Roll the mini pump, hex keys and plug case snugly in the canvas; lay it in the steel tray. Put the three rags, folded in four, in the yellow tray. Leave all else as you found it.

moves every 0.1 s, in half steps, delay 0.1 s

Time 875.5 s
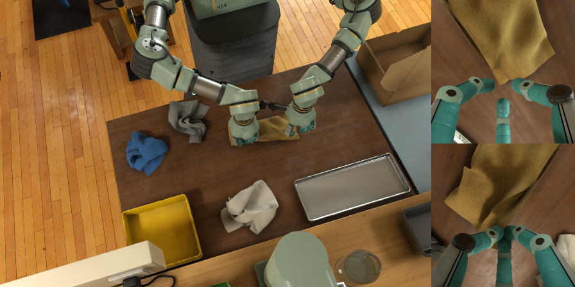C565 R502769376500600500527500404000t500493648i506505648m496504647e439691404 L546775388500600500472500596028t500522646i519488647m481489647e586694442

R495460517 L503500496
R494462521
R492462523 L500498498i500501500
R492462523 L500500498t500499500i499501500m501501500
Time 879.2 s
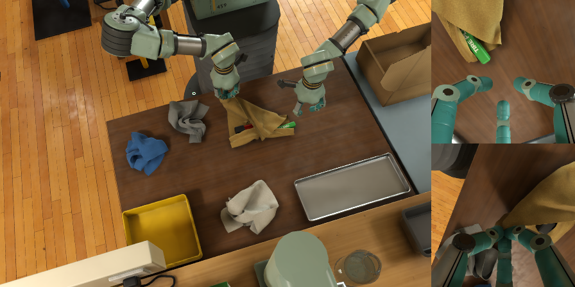C565 R488763417500600500527500404000t500493647i507505648m497505647e424675410 L554768404500600500472500596032t500524646i520488647m479488646e599686453

R486528536 L501498518
R488526535 L501498518
R490518525
Ri469482474
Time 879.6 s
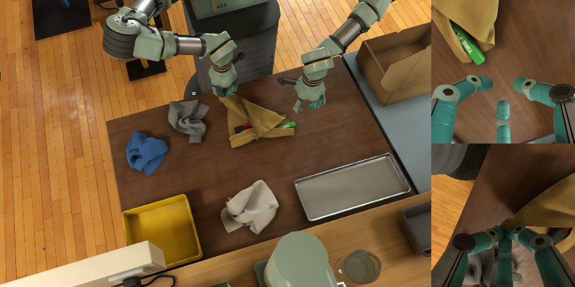C565 R486768422499600500527500404000t500493647i507505648m497505647e425677410 L554768407500600500472500596032t500524646i520488647m479488646e600686454

R497502508 L499496506
hold
hold
hold
R499498504 L488496498500516500500t500503500i503499500m497498500
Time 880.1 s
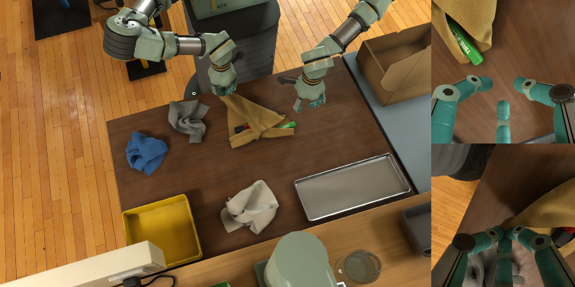C565 R486768423500600500527500404000t500493647i507505648m497505647e425678409 L554768407500600500472500596032t500524646i520488647m479488646e601686455

L474496496500532500500
R497498506 L463496492500544500500
L459496493500550500500
R497498506 L459496493500552500500
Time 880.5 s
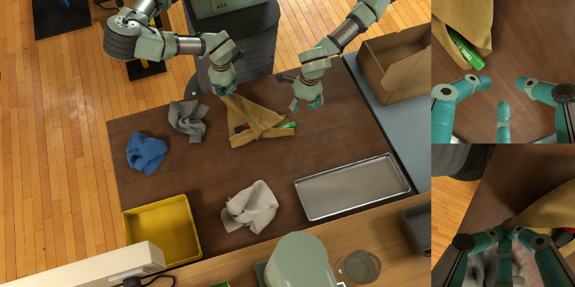C565 R486768423500600500527500404000t500493647i507505648m497505647e425678409 L551768407500600500484500599037t500527646i523487647m477487646e599687453

R497496506 L459494493500554500500
L457494491500554500500
R497496506 L459494491500554500500
L457494491500552502500
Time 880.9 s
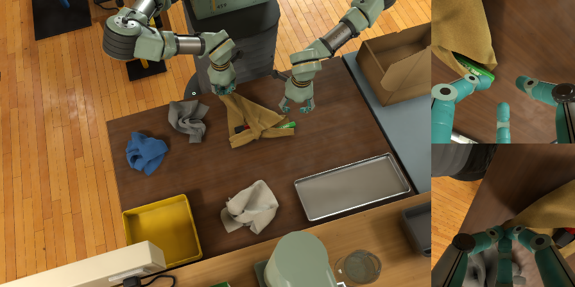C565 R485768424500600500527500404000t500493647i507505648m497505647e425677409 L545768405500600500512500599038t500527646i523487647m477486646e596689450

R497498506 L459494493500552500500
R497498506 L459496493500552500500
L459496493500554500500
R497496506 L459494491500552500500
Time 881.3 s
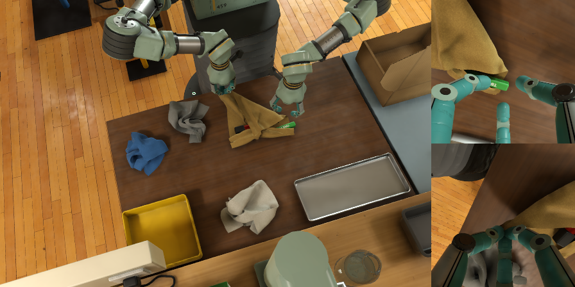C565 R485768424500600500527500404000t500493647i507505648m497505647e424677410 L538767404500600500540500592038t500527646i523487647m477486646e592691447

R497496506 L457494491500552500500
L459494493500552500500
R499496508 L457496493500552502500
L457500493498550502500
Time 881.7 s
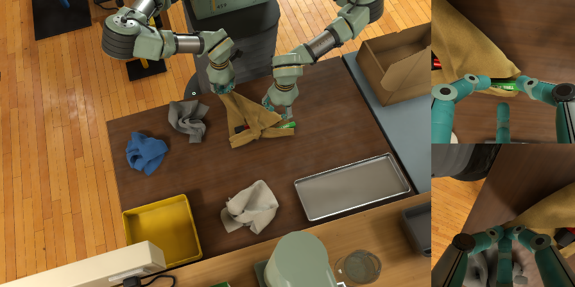C565 R484768425500600500527500404000t500493647i507505648m497505647e424677410 L532767402500600501564499577038t500527646i523487647m477486646e587693443

R499498508 L453506492500548500500
L451512492498546500500
R497498506 L449512491500544500500
R497498506 L448514493500544500500
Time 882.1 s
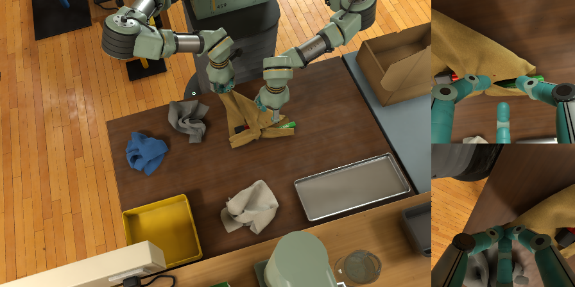C565 R484768426500600500527500404000t500493647i507505648m497505647e424677410 L525767401500600500582500558038t500527646i523487647m477486646e582697440

L448514493500544500500
R499498506 L450514494500544500500
R499498506 L450514494500542500500
L464508496498530500500
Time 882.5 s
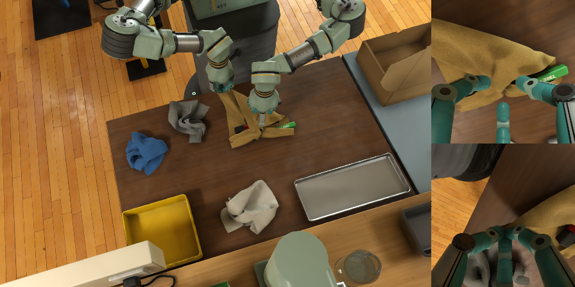C565 R484768426500600500527500404000t500493647i507505648m497505647e424677410 L517770399500600501593500537038t500527646i523487647m477486646e576701437

L480504499498518500500
hold
hold
hold
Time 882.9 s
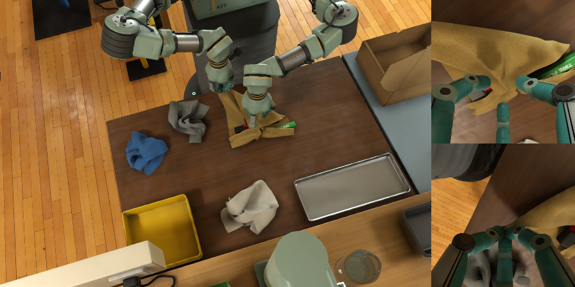C565 R483768426500600500527500404000t500493647i507505648m497505647e424677410 L512771398501600500597499525038t500527646i523487647m477486646e572703435

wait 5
L494506501t500499499i497501499m502501499
L486516498t500494498i491505497m508505497
L478526496t500498500i497502499m502501499
L476528496t500494498i492505497m508505497
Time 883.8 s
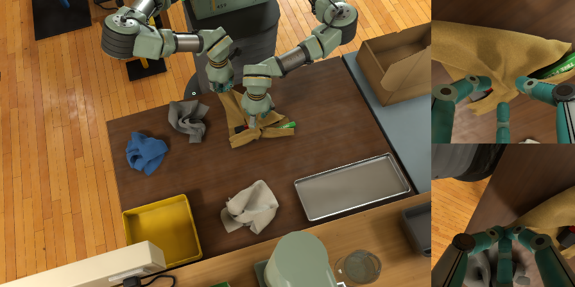C565 R484768426500600500527500404000t500493647i507505648m497505647e424677410 L512772398500600500597500524033t500525645i521488646m479488646e571704435

L482526499t500501502i503498502m498499502
L490520500t500498500i497501500m502501500
L498514502t500502501i504497502m496498502
L500512502t500501501
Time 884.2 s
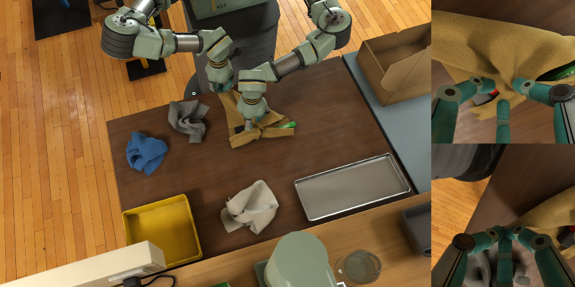C565 R483768426500600500527500404000t500493647i507505648m497505647e424677410 L509777397501600500597500524027t500523646i518490646m482490645e568707434

L500512502i504498501
L500512502m499499501
hold
hold
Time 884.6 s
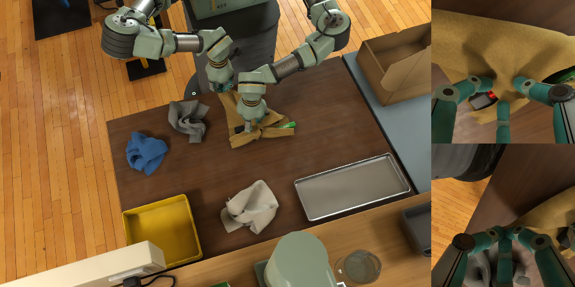C565 R484768426500600500527500404000t500493647i507505648m497505647e424677410 L508779397500600500597500524031t500524647i520488646m479488646e568709433

hold
hold
hold
L503498505t500494500i496502500m505503500
L505498505
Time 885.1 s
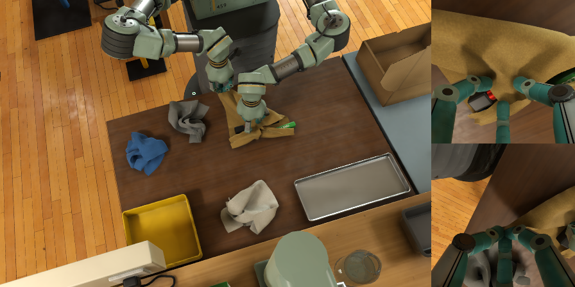C565 R484768426500600500527500404000t500493647i507505648m497505647e424677410 L508780397500600500597500524032t500524647i521488646m479488647e568709433

L507498505t500494500i496503500m505503500
L508498503t500494500i496503500m505503500
L508498503t500494500i496503500m505503500
L508498503t500494500i496502500m505503500
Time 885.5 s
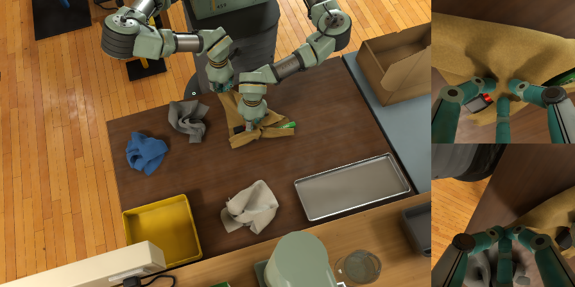C565 R484768426500600500527500404000t500493647i507505648m497505647e424677410 L509780398501600500597500524018t500516647i516491647m485491647e569709434

L507500505t500494500i496502500m505503500
L507500505t500494500i496502500m505503500
L507500505t500494500i496503500m505503500
L507498505t500495500i495503500m506503500
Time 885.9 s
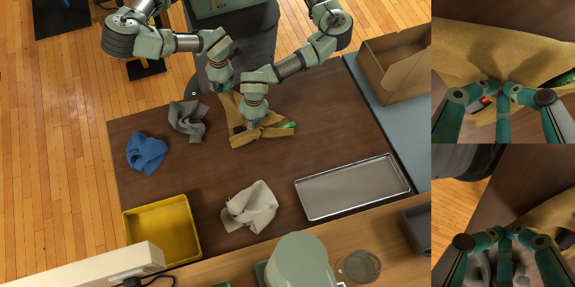C565 R484768426500600500527500404000t500493647i507505648m497505647e424677410 L510780398500600500597500524005t500508647i512493647m491494647e570709434

L507500505t500494500i495503500m506504499
L507500505t500493499i495503500m507505499
L507502505i495503500m502503498
Lt500497498i494503499
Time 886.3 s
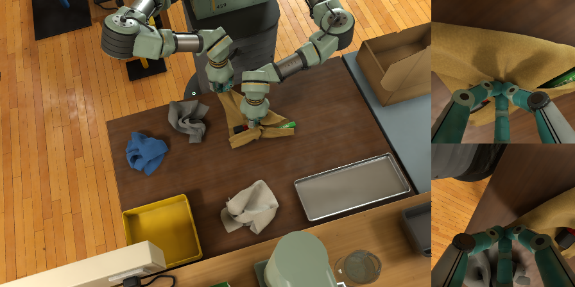C565 R483768426500600500527500404000t500493647i507505648m497505647e424677410 L511779398500600499597500524000t500505649i508495648m493493649e571709434

Li493504498
Lt500492496i491506494m509507495
Lt500483491i481512486m520513487
Lt500476485i473517477m528517478
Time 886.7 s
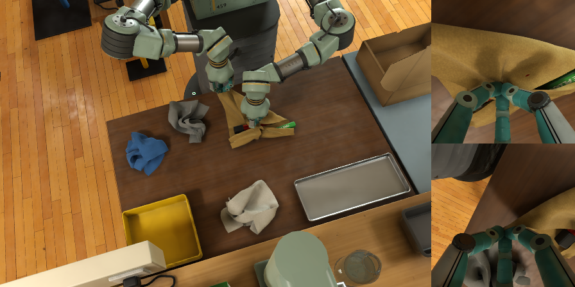C565 R484768426500600500527500404000t500493647i507505648m497505647e424677410 L512779398500600500597500524000t500504648i506495648m494495647e571709434

Lt500474482i471518474m529519475
Lt500474483m529519475
hold
Li472518475
L500500502
L500494502
L500490502
L502484502
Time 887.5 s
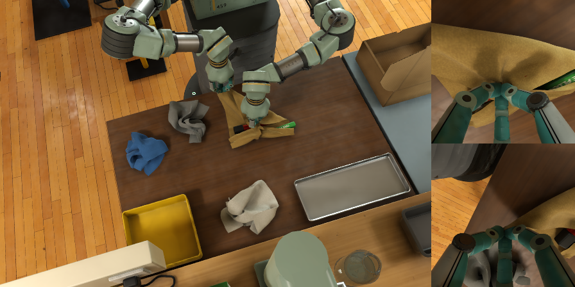C565 R484768426500600500527500404000t500493647i507505648m497505647e424677410 L512779398500600500597500524000t500503648i505495648m495495647e571709434

L502478502
L505472505
L507468509
L510464512
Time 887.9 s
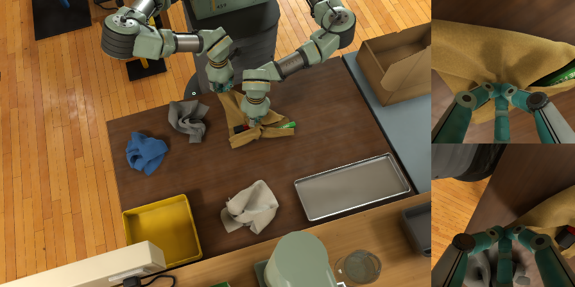C565 R484768426500600500527500404000t500493647i507505648m497505647e424677410 L512777398500600500597500524000t500503648i506495648m495495647e571707434

L510464512
L509472510t500501499i499503499m502503499
hold
Lt500499498i496504498m504504498
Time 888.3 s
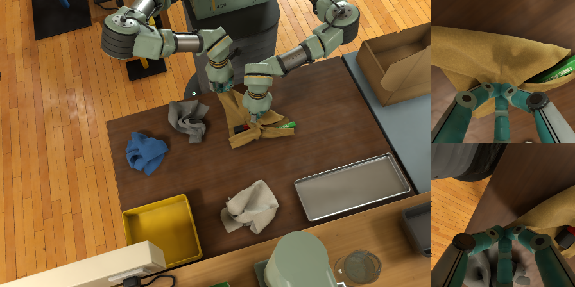C565 R484768426500600500527500404000t500493647i507505648m497505647e424677410 L513772400500600500597500524000t500504648i506495648m495495648e573703435

Lt500489494i486508491m514509491
Lt500490494i487507492m512508492
Lt500495497i494504496m506504496
Lt500495498i494503497m506504497
Lt500495497i494503496
L504496503t500495497
R501504506 L526492504t500501498i499501497m501501497
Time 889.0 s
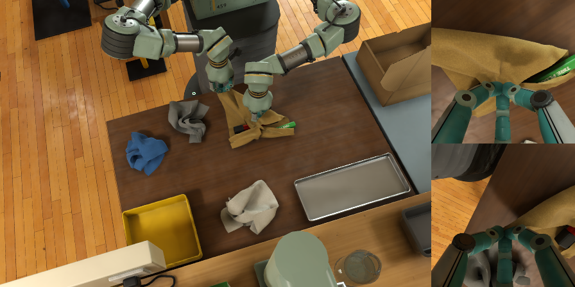C565 R484768426500600500527500404000t500493647i507505648m497505647e424677410 L513771400500600500597500524000t500507648i507496648m494496648e573703436

R501512508 L549486508t500511499i508495499m492495499
R502520512 L569482512t500512498i513492499m485491499
R504522515 L579480513t500515500i513492500
R504524515 L581480514
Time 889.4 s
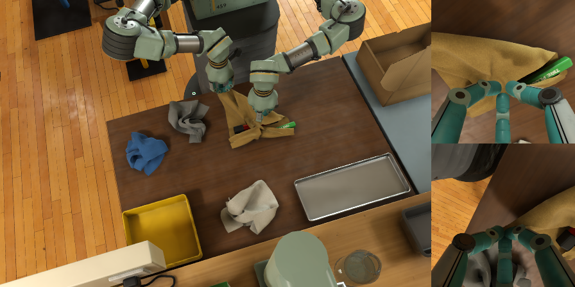C565 R484770427500600500527500404000t500493647i507505648m497505647e425678409 L519770400500600500597500524012t500515646i512493646m488493646e578702437

R502524514 L583478514m496498500
R502524512 L581478514m499500500
R502524512 L581478514
R502524512 L583484516
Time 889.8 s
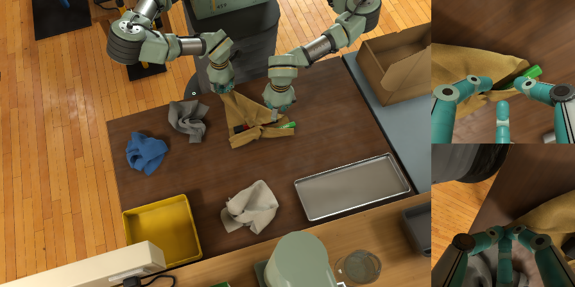C565 R484774429500600500527500404000t500493647i507505648m497505647e427680408 L531767402500600500597500524032t500524646i521488646m479488647e588700443

R502526511 L584488516500498500500
R502526511 L584492518
R502528511 L584492518500496500500
R502528511 L584494518e556512544
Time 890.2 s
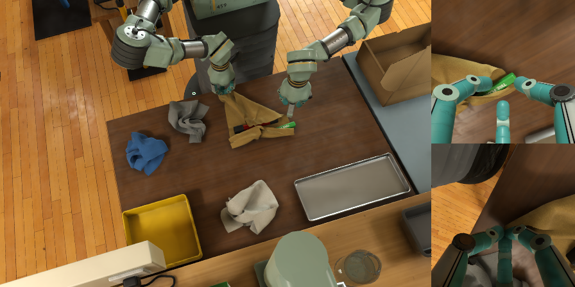C565 R484778430500600500527500404000t500493647i507505648m497505647e429684406 L544765404500600500597500525032t500524646i521488646m479488646e598699449

R502528511 L584494518500496500500e552512543
R502528511 L584494518e551516545
R502526511 L578494519500496500500
L558494516
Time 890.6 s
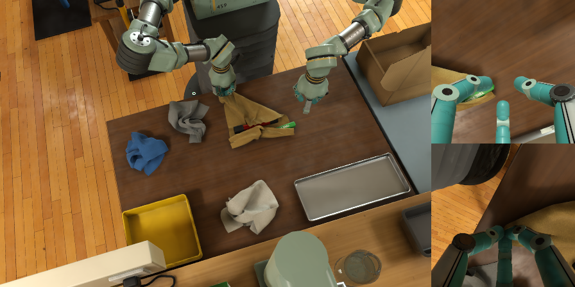C565 R485783431500600500527500404000t500493647i507505648m497505647e431687405 L557765406500600500596500527032t500524646i521488646m479488646e607701456

R501510506 L533496510
hold
hold
R498500502
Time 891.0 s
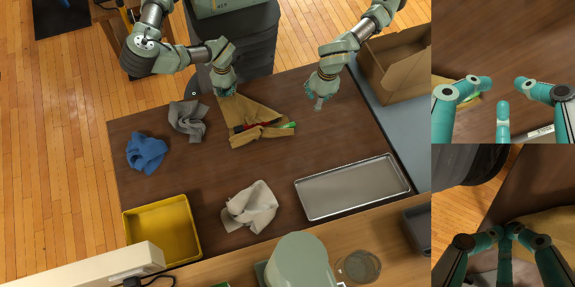C565 R485785432500600500527500404000t500493647i507505648m497505647e433689404 L564764408500600500596500528032t500524646i521488646m479488646e612701461

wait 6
Rt500521486i473484477m523484479
Rt500505494i489493490m507493491 L498498502
Rt500487498i509505497m487504498
Rt500481500i516509499m480508501
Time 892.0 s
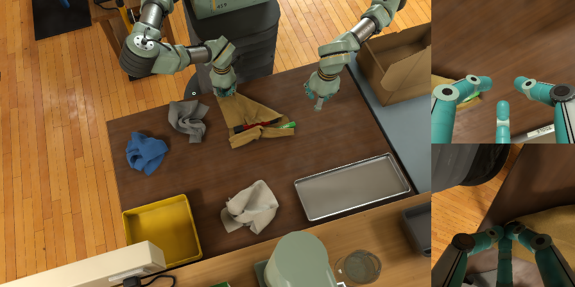C565 R485785432500600500527500404000t500493647i507505648m497505646e433690404 L564764408500600500596500528032t500524646i521488646m479488646e612701461

Rt500479501i519511500m477510502
Rt500489501i512507501m486507502 L498496502
Rt500497500m495503500
hold
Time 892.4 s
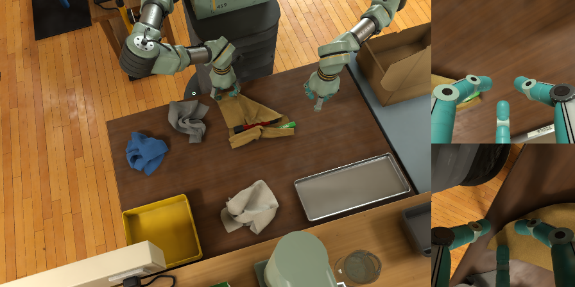C565 R485785432500600500527500404038t500472646i523514646m477513646e433690404 L564765408500600500596500528032t500524646i521488646m479488646e611701461

Ri499500500m501500500
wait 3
R498492502
R498482502
R498472502
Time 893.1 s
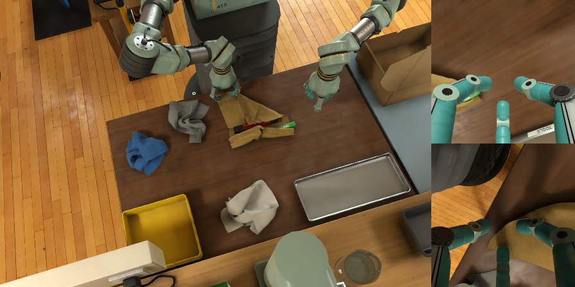C565 R485785432500600500527500404038t500473646i523514646m476513646e433690404 L564764408500600500596500528032t500524646i521488646m479488646e611701461

R498466502
R498470502
hold
R500488502
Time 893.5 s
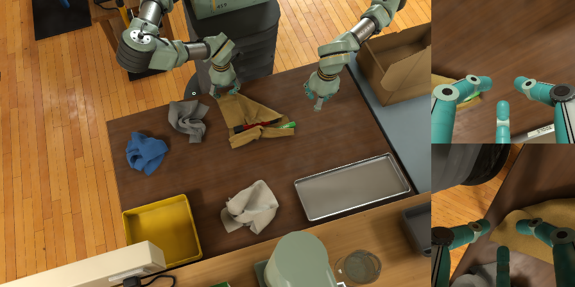C565 R485781432500600500527500404038t500473646i523514646m476513646e432686405 L564764408500600500596500528032t500524646i521488646m479488646e611701461

hold
hold
hold
R505486483504510488500
R510474463508520477500
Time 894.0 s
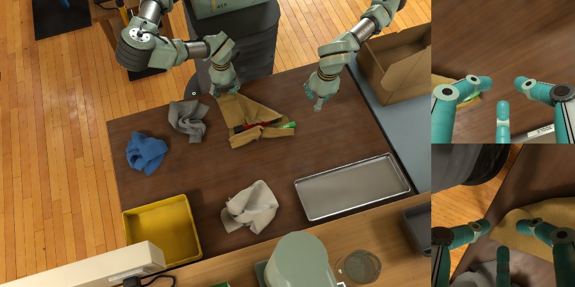C565 R485780432500600500527500404038t500473646i523514646m476513646e431685406 L564764408500600500596500528032t500524646i521488646m479488646e611701461

R513464447512528467500e390530512
R514462441514530466500
R520472441516530466500
R526482442515528468500
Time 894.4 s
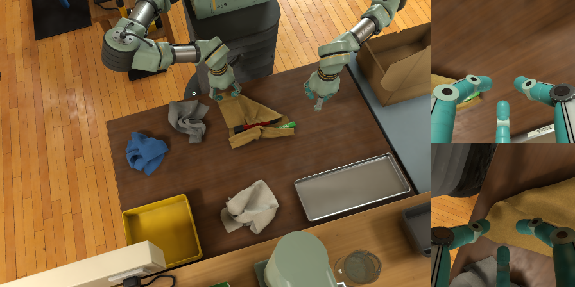C565 R487776426513599504516502401038t500473646i523514646m477513646e418687407 L564764408500600500596500528032t500524646i521488646m479488646e611701461

R530494442517526470500
R532498442517524472500
R532500442517524472500
R532500442517524472500
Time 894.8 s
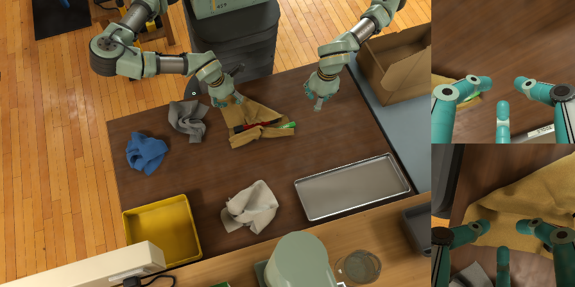C565 R492774417530595510502510401038t500473646i523514646m477513646e408694409 L564764408500600500596500528032t500524646i521488646m479488646e611701461

R530502444517524472500
R529504446516524474500
R528510454514522478500
R526516464513518482500
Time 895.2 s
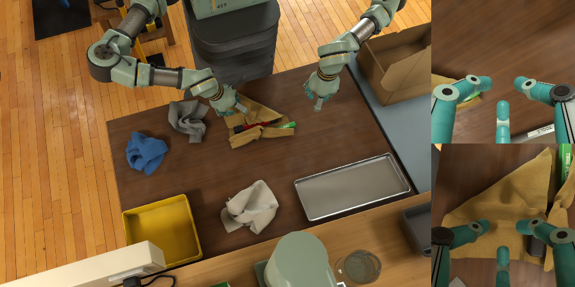C565 R497774408544589514492519402038t500473646i523514646m477513646e404701409 L564764408500600500596500528032t500524646i521488646m479488646e611701461

R525522472511514486500
R522524477510512488500
R517518485
hold
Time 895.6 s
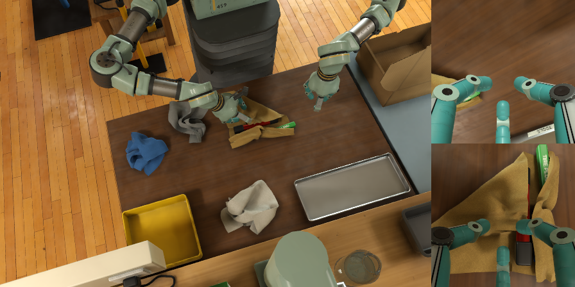C565 R502777403553583516486527405038t500473646i523514646m477513646e404708408 L564764408500600500596500528032t500524646i521488646m479488646e611701461

R504502499
hold
hold
R506498503
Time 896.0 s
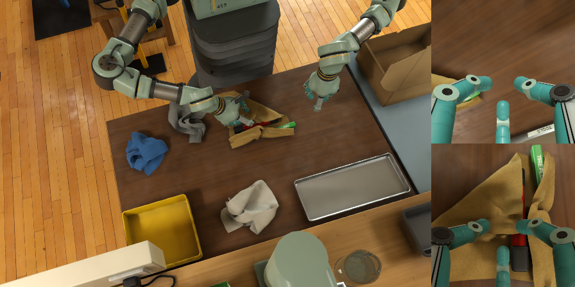C565 R503779401555582516484529405038t500473646i523514646m477513646e405710408 L564764408500600500596500528032t500524646i521488646m479488646e611701461

R512496504
R517496505
R520496503
R516502503
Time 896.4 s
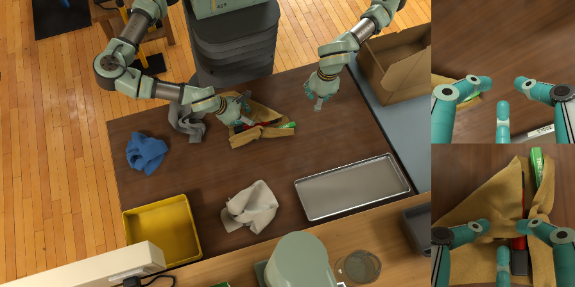C565 R505779401555582516484529406038t500473646i523514646m477513646e406710407 L564764408500600500596500528032t500524646i521488646m479488646e611701461

R510508504
R504512503
R501514504
R503510505
